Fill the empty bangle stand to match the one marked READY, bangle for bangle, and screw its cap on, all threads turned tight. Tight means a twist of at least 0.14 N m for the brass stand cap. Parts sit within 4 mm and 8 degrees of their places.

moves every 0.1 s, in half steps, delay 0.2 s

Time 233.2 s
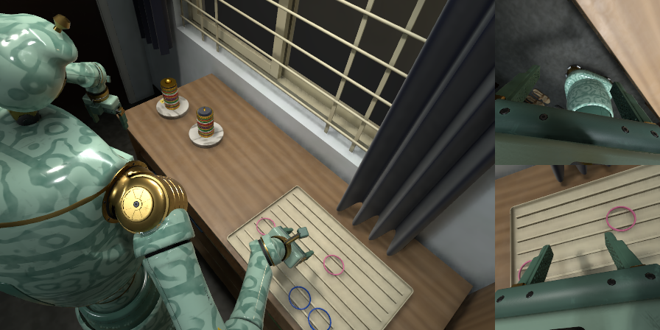C551 R551720350558568544560501420081e495658262 L382707458500600500596500474110e314635441

R545518387500538500500
R545518387500540500500
R545518387498540501500
R545518389498538501500
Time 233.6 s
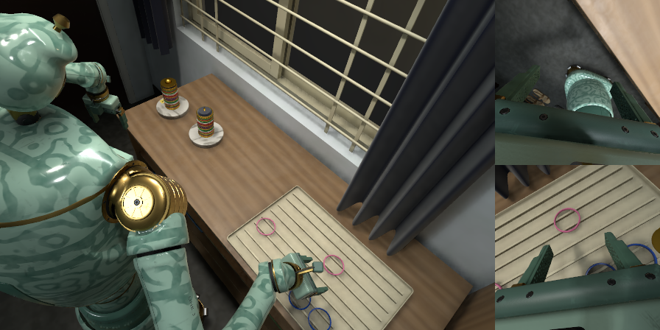C551 R562724323569568524532501405081e484659258 L382707458500600500596500474110e314635441

R543516389499538498500
R542516392499538498500
R539516397500536500500e496518509
R529514420500528500500
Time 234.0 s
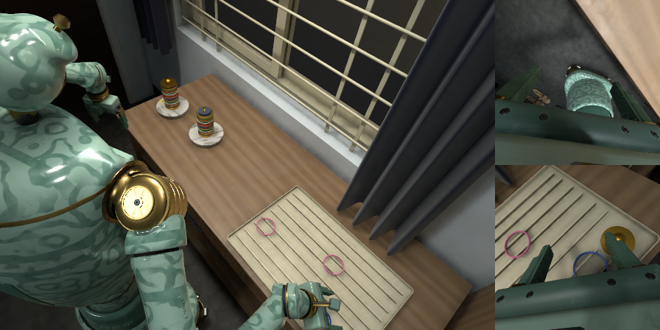C551 R572728300573568503504500400081e480660257 L382707458500600500596500474110e314635441

R519508447500520500500
R509504473
hold
hold
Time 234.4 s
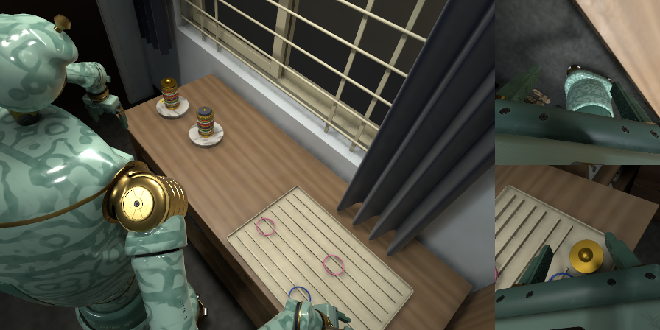C551 R578730285573568491486501401081e480662258 L382707458500600500596500474110e314635441

hold
R498508499498500501467
R498518499
R498532499
R497538497
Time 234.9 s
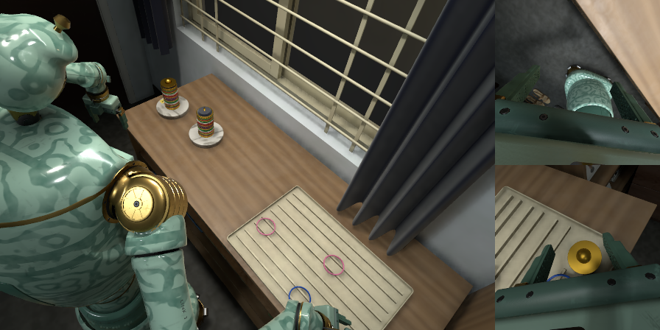C551 R578730284573568490486500401075e480663259 L382707458500600500596500474110e314635441

R496534499
R498522499
R500514500
R500508500
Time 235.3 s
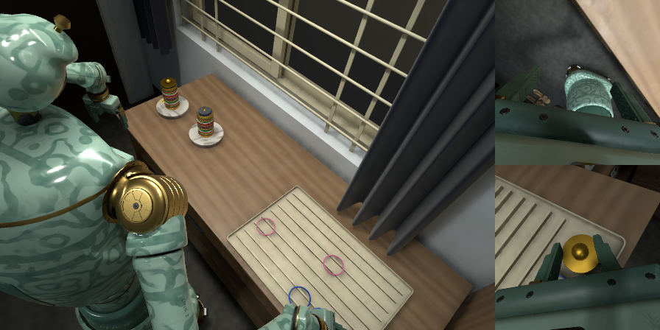C551 R578738284572568490486500401048e480667261 L382707458500600500596500474110e314635441

hold
hold
R500498500500500500474
hold
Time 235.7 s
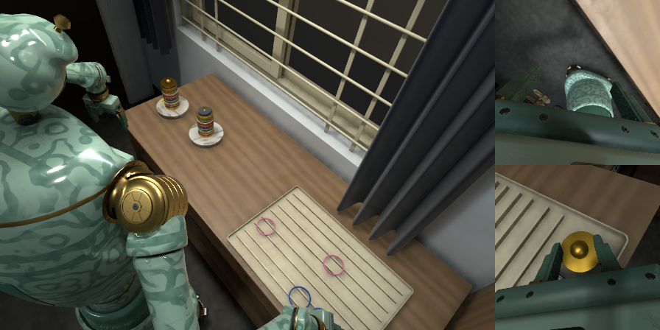C551 R578740284572568490486500401048e480668262 L382707458500600500596500474110e314635441

hold
hold
R499496498
R500482500502498499493
R497466505502492499504
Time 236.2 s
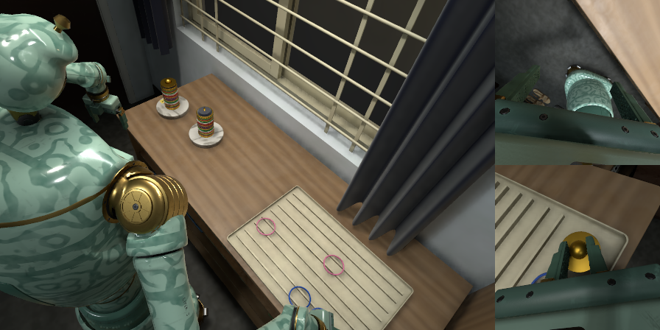C551 R578740284572568490486499401027e480668262 L382707458500600500596500474110e314635441

R486448524500486500500
R473440548500480500500e487464474
R461452574500478500500e483480484
R451472589500476500500
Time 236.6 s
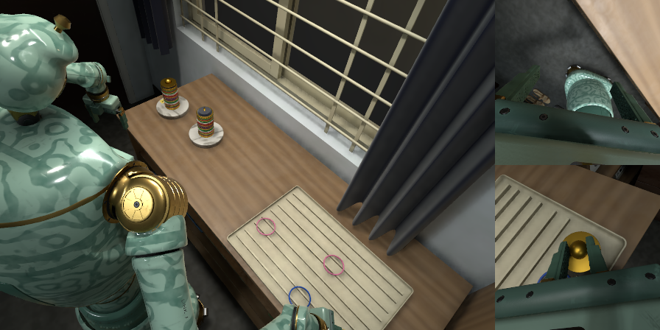C551 R576733286573568494492500400027e480662258 L382707458500600500596500474110e314635441

R449482596499476498500
R447482599500476500500
R447482599500474500500
R447484599502474499500e501514510
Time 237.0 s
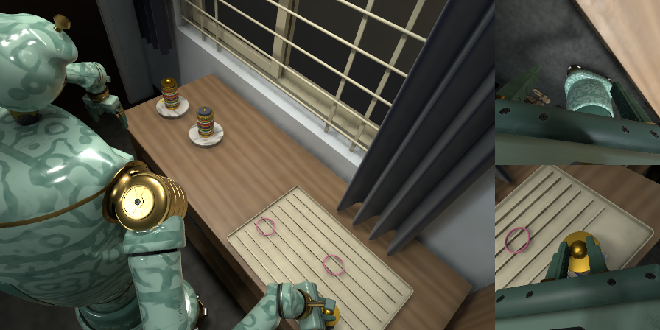C551 R566726305573568506509500400027e477660256 L382707458500600500596500474110e314635441

R447484599502476499500e504520514
R447482597500476500500e513520517
R447482599500476500500e519520518
R447482599502476501500e521524524
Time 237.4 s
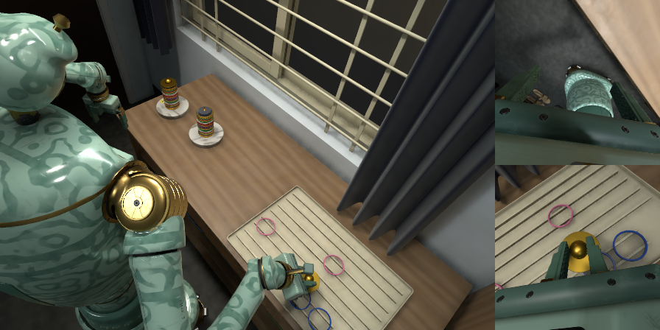C551 R555722326571568520527500404027e477663258 L382707458500600500596500474110e314635441

R447482597501476502500
R447482597500474500500
R447480597502474499500
R445482597500476500500e527538547
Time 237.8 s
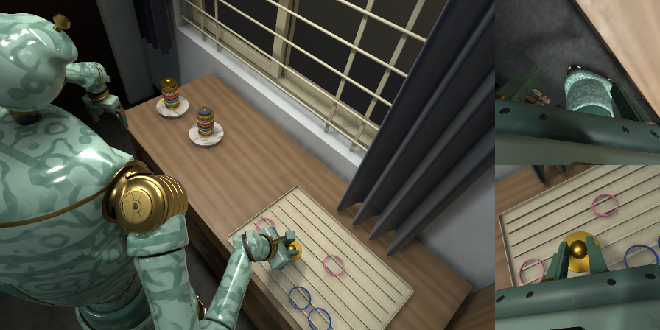C551 R543719348566568532544500410027e482669264 L382707458500600500596500474110e314635441

R445482597500476500500e525542556
R447482597501476502500e524540560
R447480597501476502500e524540566
R447480597502474501500e521538571
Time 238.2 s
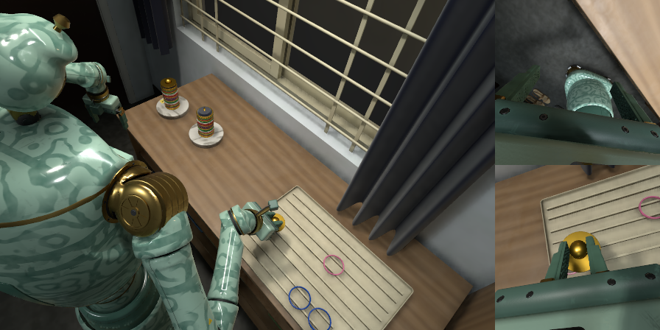C551 R531715369559568544560499420027e488677274 L382707458500600500596500474110e314635441

R447482597502474499500
R444482595500476500500
R444482595501476502500
R447482597501476502500e504526588
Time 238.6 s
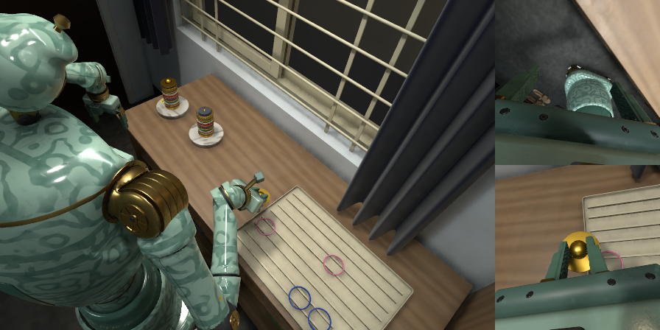C551 R520711391550568554574499433027e492686290 L382707458500600500596500474110e314635441

R447482597502476501500e499522589
R444480595502476501500e499516589
R444480595501474502500e499510589
R446482595500474500500e497504590
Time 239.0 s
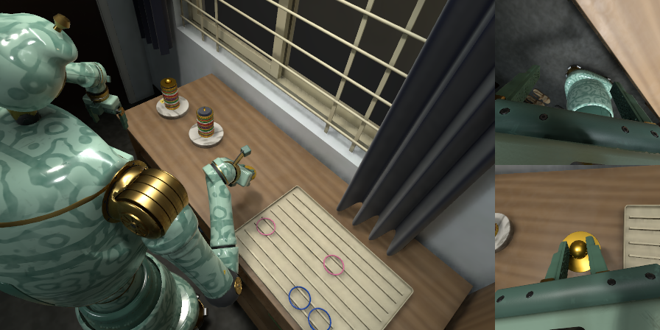C551 R508707412539568562585499447027e493692310 L382707458500600500596500474110e314635441

R444482595500476500500
R444480593501476502500
R446480593502476501500
R446482595502476501500
